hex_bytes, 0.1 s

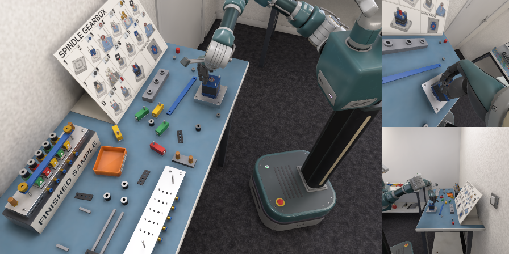R 52 809 858, 1 100 -1, -20 1 98, 7, tips 14 34 124, 24 56 125, 6 56 125, -10 43 56, -22 42 51. Base. Camera 915, 0 79 61, 100 0 0

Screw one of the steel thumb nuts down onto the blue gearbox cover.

8078047FE800805A97FFF800800800800800800800800800800800800800800800800800800
